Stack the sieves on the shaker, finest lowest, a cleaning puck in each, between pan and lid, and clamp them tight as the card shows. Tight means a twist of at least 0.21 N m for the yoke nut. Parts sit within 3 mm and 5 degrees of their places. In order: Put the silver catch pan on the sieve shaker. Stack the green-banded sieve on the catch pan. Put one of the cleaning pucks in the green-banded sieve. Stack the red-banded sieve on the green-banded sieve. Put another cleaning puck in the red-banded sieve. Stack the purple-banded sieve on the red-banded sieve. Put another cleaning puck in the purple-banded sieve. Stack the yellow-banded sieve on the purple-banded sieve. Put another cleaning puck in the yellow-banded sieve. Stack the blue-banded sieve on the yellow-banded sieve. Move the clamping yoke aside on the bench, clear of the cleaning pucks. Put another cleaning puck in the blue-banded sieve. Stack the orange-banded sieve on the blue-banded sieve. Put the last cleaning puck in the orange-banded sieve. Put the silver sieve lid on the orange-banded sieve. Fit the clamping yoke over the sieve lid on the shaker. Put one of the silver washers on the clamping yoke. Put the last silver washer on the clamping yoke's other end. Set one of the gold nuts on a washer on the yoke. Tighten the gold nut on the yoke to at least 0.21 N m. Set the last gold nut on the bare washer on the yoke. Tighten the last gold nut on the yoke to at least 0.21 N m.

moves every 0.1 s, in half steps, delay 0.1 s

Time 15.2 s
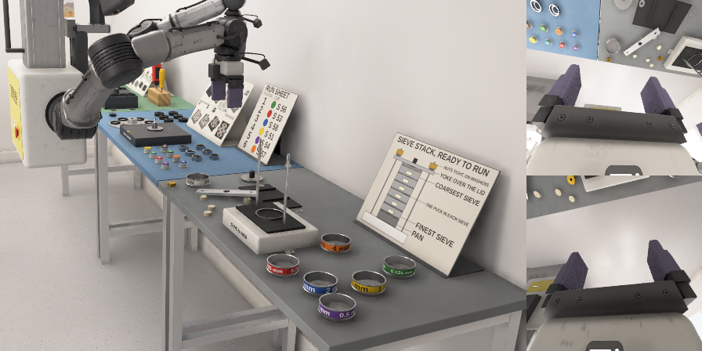C517 R480579673500600500545500411094e419548620 L478564807500600500545500411094e405554804

hold
R500496500 L500494500e500494500
R500482500e500482500 L500482500e500482500
R500466500e500466500 L500466500e500466497
R500452500e499456501 L501452499e507462470
R500444500e500450503 L501444499e507458465
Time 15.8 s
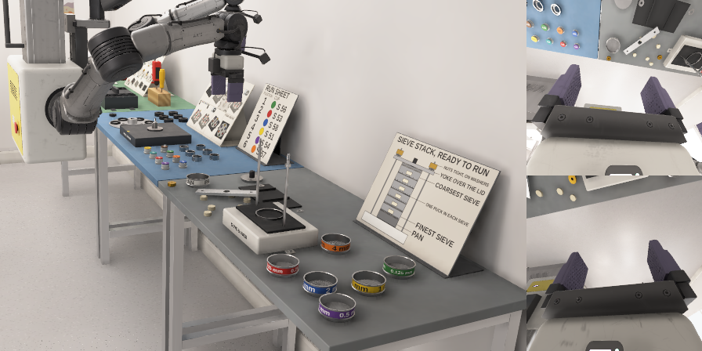C517 R480574673500600500545500411094e419545620 L477559807500600500545500411094e405551804

R501446499e500450503 L501448499e504456482
R500452500e499452501 L500450503e500454497
R500456500e500454500 L501452501e499454501
R500460500e501456499 L503460500e499456507
R500472500e503466497 L503474500e493458538
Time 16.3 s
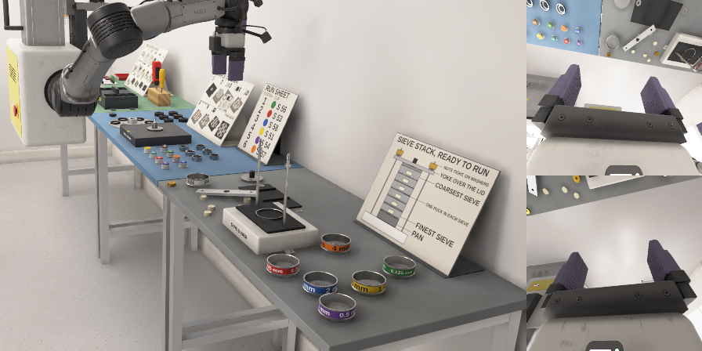C517 R480561673500600500545500411094e418532621 L478545807501600500545500411094e406539800

L501490501e493478535
Le497494514
hold
hold
hold
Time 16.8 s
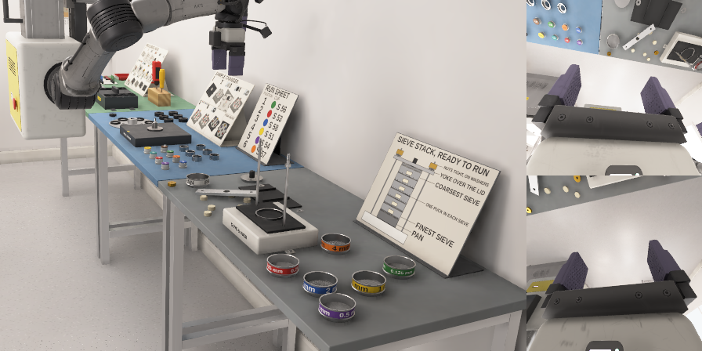C517 R480559673500600500545500411094e419527620 L478543807500600500545500411094e405534805

L497514497500498500500
L492534494
L486558494500494500500
L482578490500492500500
L479594484500492500500e480530585
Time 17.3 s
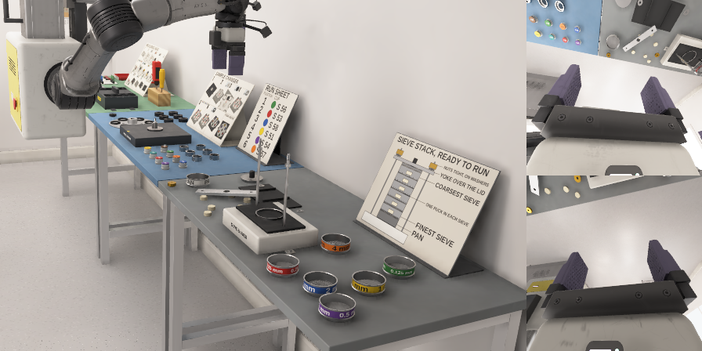C517 R480558673500600500545500411094e419527620 L476552806500600501548501412094e402534818

L477602483497490500500e481534572
L477608486497490500500e486538562
L477608486499490501500
L476606484500490500500
L476608484500490500500
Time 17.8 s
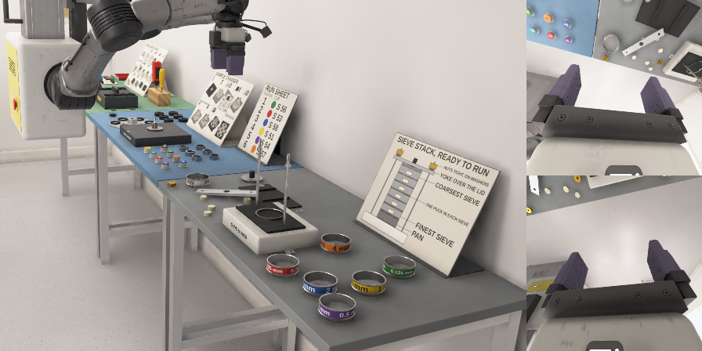C517 R480558673500600500545500411094e419527620 L470579802500600500555500416094e398543836

L477608486499490501500e497544531
L479606484499490501500e498542524
L479604484500490500500e500542520
L477604483500490500500e504548516
L476606484500490500500e503546514
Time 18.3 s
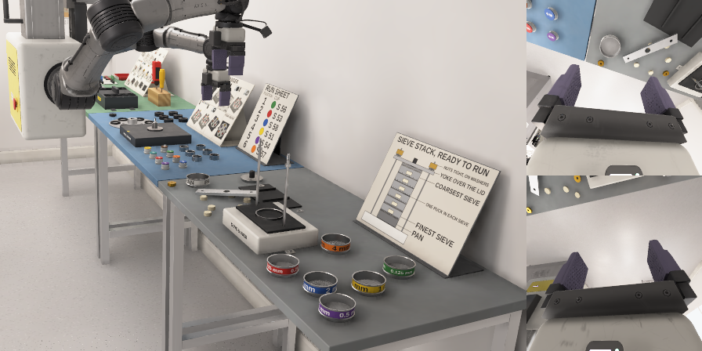C517 R480558673500600500545500411094e419527620 L464607798500600501563500422094e397555844

L477606486499490499500e503546511
L477606486499490499500
L477606486500490500500
L477606483500490500500
L477604483500490500500e510550493
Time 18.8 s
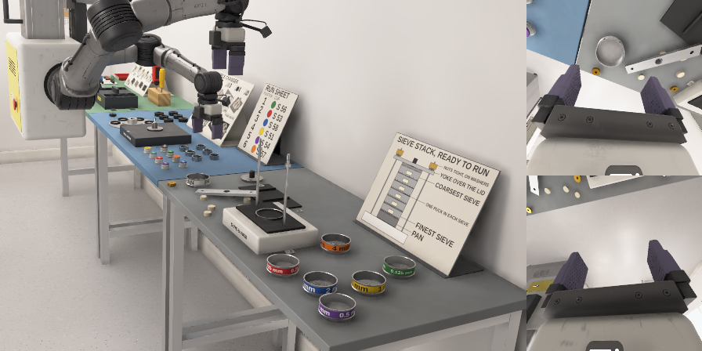C517 R480558673500600500545500411094e419527620 L458635794500600500570500428094e399568847

L479600484500490500500
L482592487500492500500
L484570490500494500500
L490548493500496500500
L496524496
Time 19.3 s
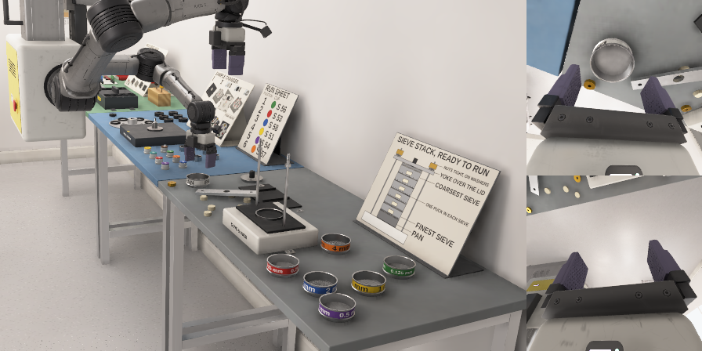C517 R480558673500600500545500411094e418528621 L453658790500600500575500434094e400582845

L499510499
hold
hold
L499512501
L497526500
L496540501499498501500
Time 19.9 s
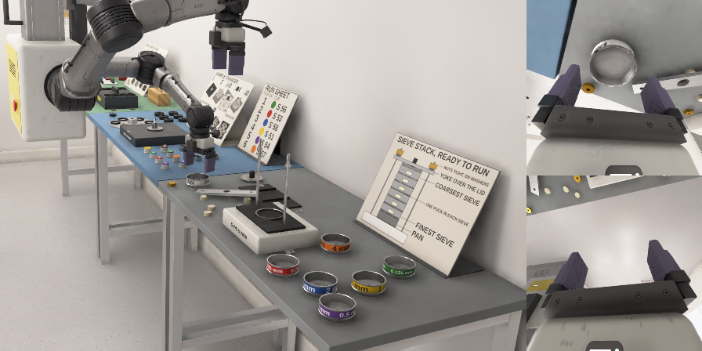C517 R480558673500600500545500411094e419528621 L453662790500600500575500434094e401584845

L497546500
L499544501
L499534499
L500518500
hold
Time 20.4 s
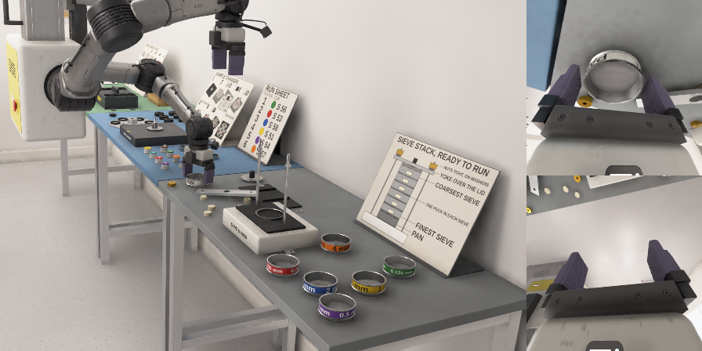C517 R480558673500600500545500411094e419528621 L452672790500600500576500434094e401591843

hold
L500500500500500500480
hold
hold
hold
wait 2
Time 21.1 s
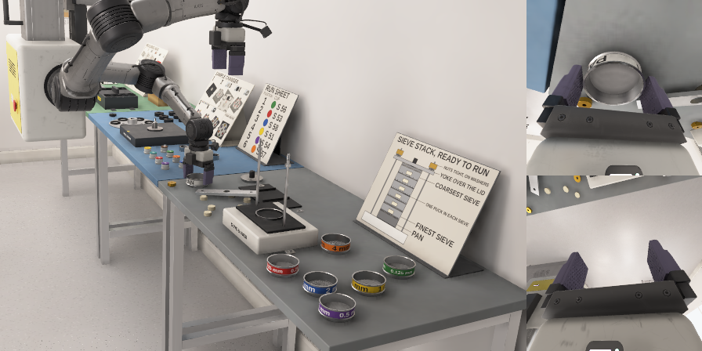C517 R480558673500600500545500411094e419528621 L452672790500600500576500434083e401592843

hold
hold
L500484500
L499466501500500500490
L491440508e491458520
L479424515e481442532
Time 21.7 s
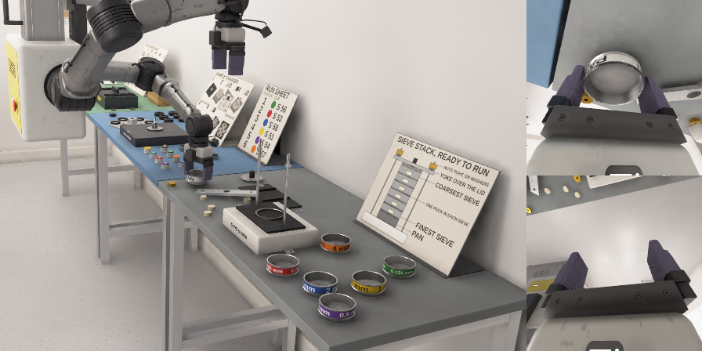C517 R480558673500600500545500411094e419528621 L452668790500600500576500434082e401590844

L462416527e469438545
L446418537e455444556
Re501498499 L438426545500502500500e445446561
L432434548e438450559
L425444552e430458558
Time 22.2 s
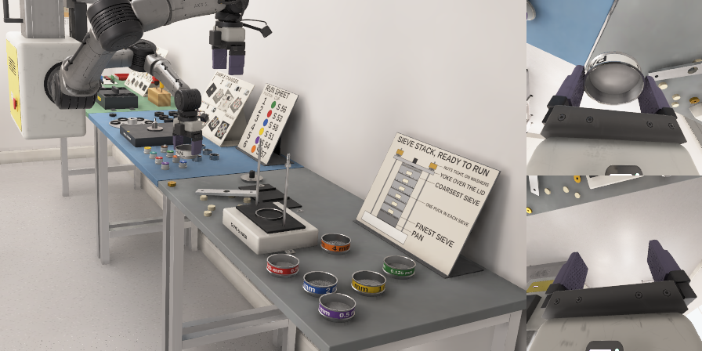C517 R480559673501600500545500411094e419527620 L440648799501600500575499434081e391575856

R500496500 L422450558
L418470562
L416484563
L418496562
L428504558
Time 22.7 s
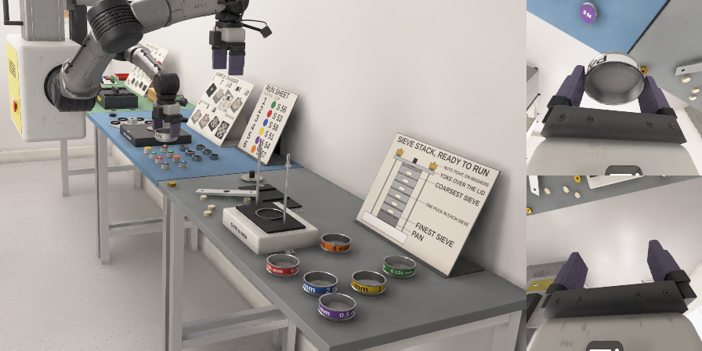C517 R480559673500600500545500411094e419528621 L419638814501600500575499434081e370568872

L445506544501502501500e433500529
L463506528e458498517
L484504513
hold
hold
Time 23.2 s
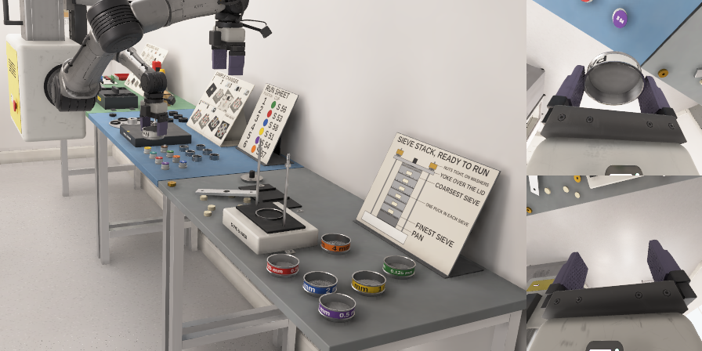C517 R480558673500600500545500411094e419528621 L408640823500600500574500433081e355569879

hold
L499498501
B500497499
B500493498
B500487497
B500482496
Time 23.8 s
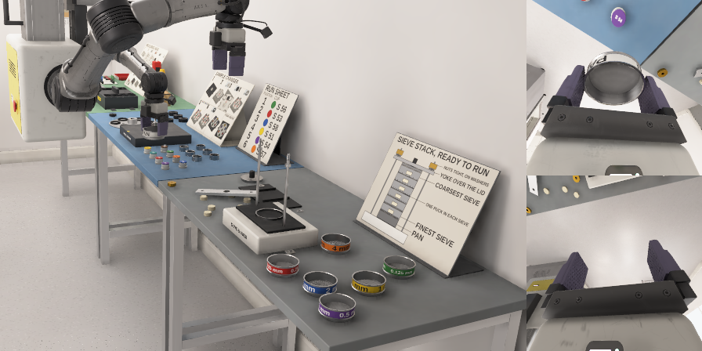C517 R480559671500600500544500410094e419528619 L409640821500600500574500433081e356569878

B500476495
B500471494
B500466492
B501461491
B501457490
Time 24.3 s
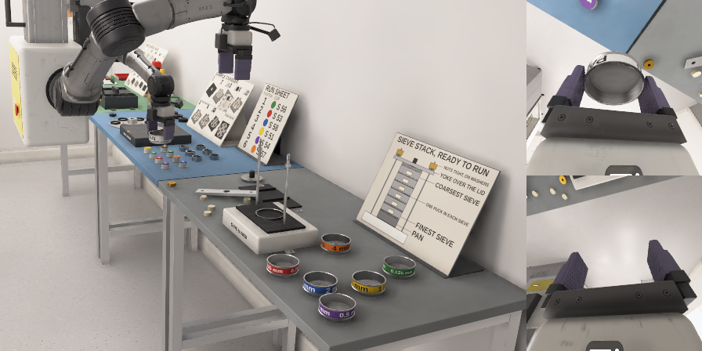C517 R485559654500600500542500409094e422528606 L418640806500600500573500431081e364569866

B501452489
B501448488
B502444488
B503441487
B504437486
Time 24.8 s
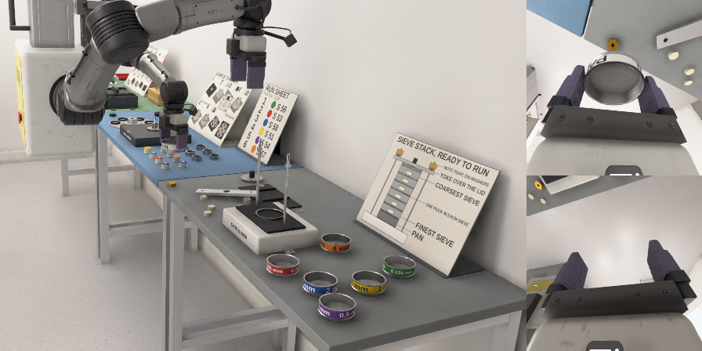C517 R494559624500600500539500408094e429528580 L433640779500600500570500428081e382569842

B505434485
B506431484
L501500499 B506429484
B507427484
B509426483
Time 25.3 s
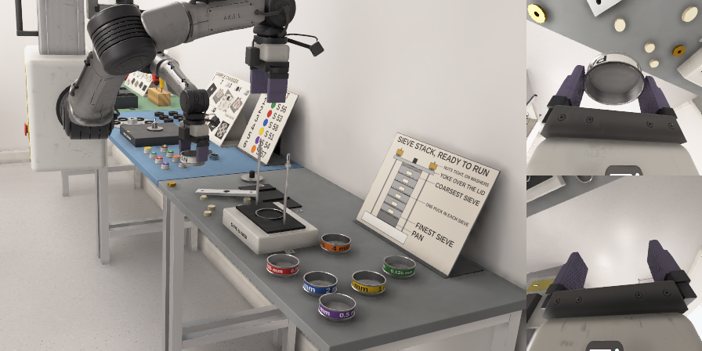C517 R506559585501600500533500406094e438528545 L454640743500600500565500424081e405569809

B510425482
B510424483
B511424483
B513424483
B514425482
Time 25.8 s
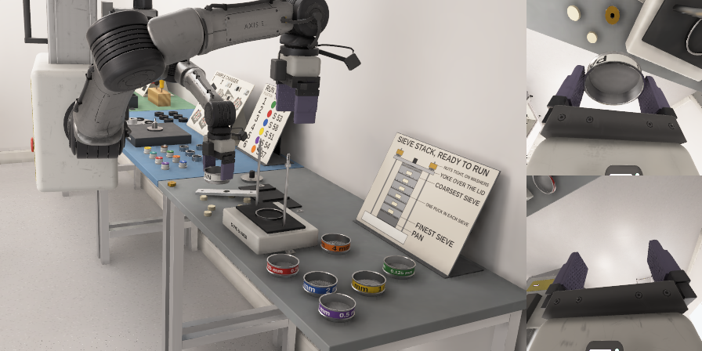C517 R519559541500600500527500404094e448528505 L476640701500600500561500420081e432569771

B514425483
B515427483
B516429484
B516431484
B516433485
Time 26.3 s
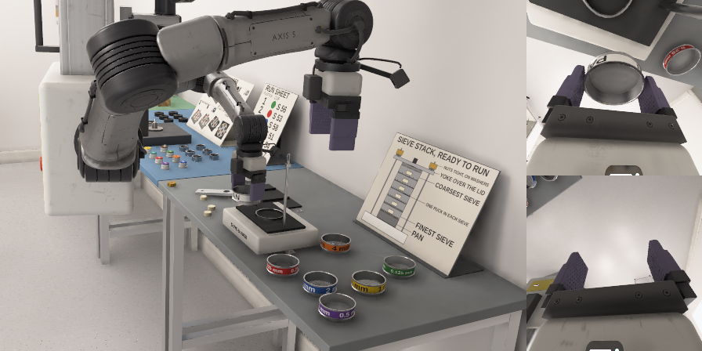C517 R531558498501600500521500402094e458528466 L499640661500600500555500417081e458569732

B516436485
B516440486
B516444486
B516447487
B515450488
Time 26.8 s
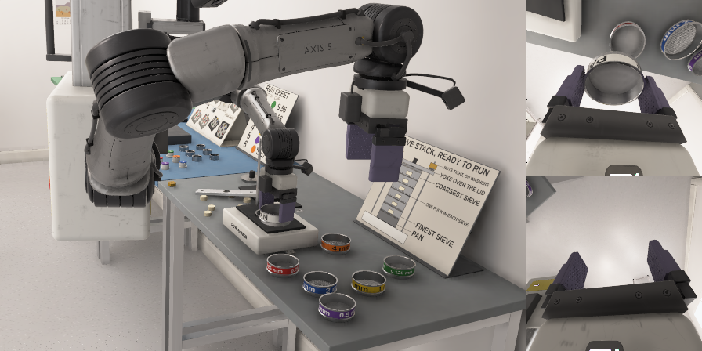C517 R541558462501600500516500401094e466528433 L517640626500600500551500414081e481569699

B514454490
B513459490
B512465491
B511469492
B509474494
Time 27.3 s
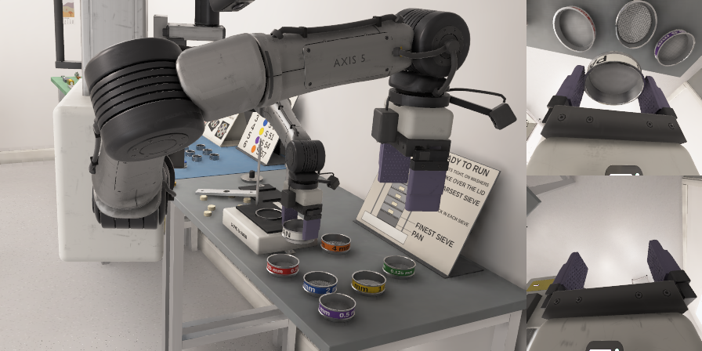C517 R547558437501600500512500401094e471528410 L530640602500600500548500412081e497569675

B507478495
B506483496
B504488497
B502494499
hold
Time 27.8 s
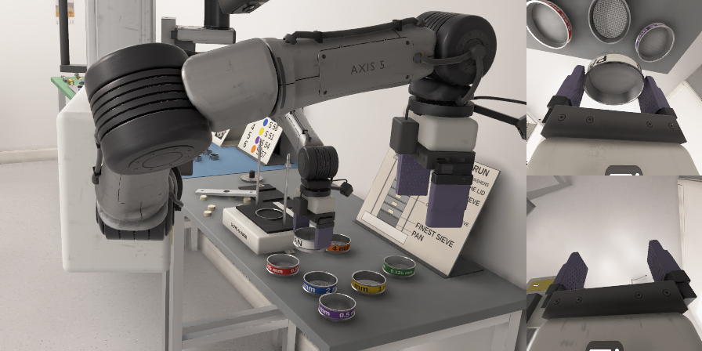C517 R550558426501600500511500401094e474528399 L535640592500600500546500411081e504569664

hold
hold
hold
hold
hold
